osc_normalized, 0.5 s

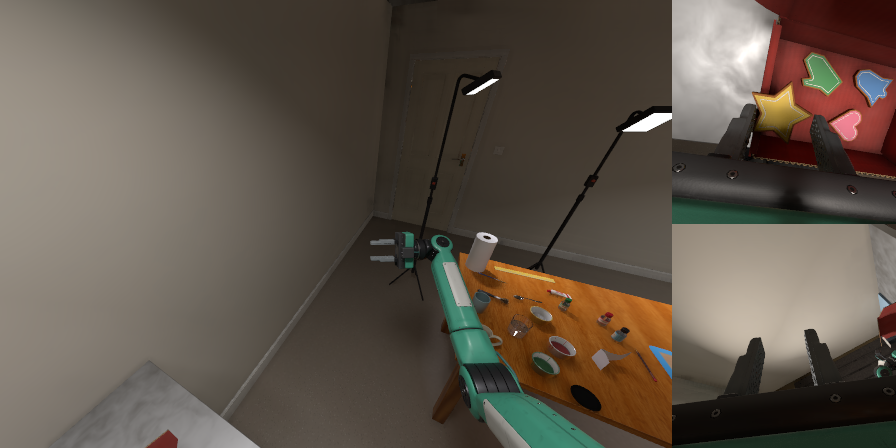R 695 -194 1303, 7 100 0, -43 3 -90, 40. L 111 424 973, 19 19 -96, 85 -53 6, 54. Base. Camera 143 -11 1752, 85 -9 -52, -11 -99 0

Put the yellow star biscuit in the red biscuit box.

[0.000, 0.000, 0.000, 0.000, 0.000, 0.000, 0.27, 0.137, -0.202, -0.424, 0.058, 0.080, -0.059, 0.11, 0.000, 0.000, 0.000]
